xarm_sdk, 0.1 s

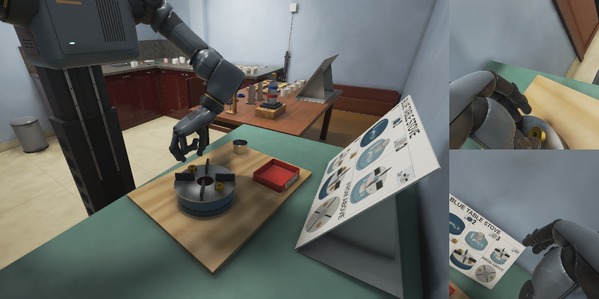R 598 69 557, 0 0 -100, 100 0 0, 96, tips 17 -13 122, 29 106 123, 6 107 125, -18 107 121. L 441 6 123, -1 0 -100, 51 86 0, 33, tips 17 -22 123, 26 -71 124, 6 -72 124, -13 -40 67. Camera 823 -386 424, -50 73 -47, 83 56 -1
right.set_servo_cartesian([598.3, 68.8, 557.5, -180.0, 0.0, 90.0])
right.set_gripper_position(850)
right.move_thumb(16.8, -12.7, 121.9)
right.move_index(29.1, 105.9, 123.5)
right.move_middle(5.6, 107.0, 124.6)
right.move_ring(-18.0, 106.8, 121.1)
left.set_servo_cartesian([440.7, 5.7, 122.8, -179.9, -0.4, 149.5])
left.set_gripper_position(292)
left.move_thumb(16.9, -22.2, 123.4)
left.move_index(25.8, -71.3, 124.4)
left.move_middle(5.6, -71.9, 124.2)
left.move_ring(-13.1, -40.4, 66.7)

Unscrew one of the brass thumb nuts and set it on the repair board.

right.set_servo_cartesian([598.3, 69.0, 557.5, -180.0, 0.0, 90.0])
left.set_servo_cartesian([444.1, 1.4, 106.6, -179.9, -0.4, 149.4])
left.set_gripper_position(293)
left.move_thumb(17.0, -22.5, 123.5)
left.move_index(25.6, -71.9, 124.5)
left.move_middle(5.6, -72.0, 124.2)
left.move_ring(-13.1, -40.4, 66.8)
